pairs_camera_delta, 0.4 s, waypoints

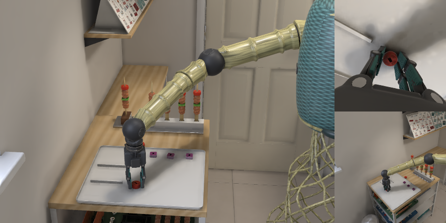R -123 275 1796, 0 90 43, 99 -6 11, 35. Base. Camera 1049, 0 -90 -43

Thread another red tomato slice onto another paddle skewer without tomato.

position x=+15 y=-79 z=+28 rotation rx=+0.0 ry=-3.7 rz=-1.7 grip=-9 | base forward=+0 left=+0 turn_left=+0.0
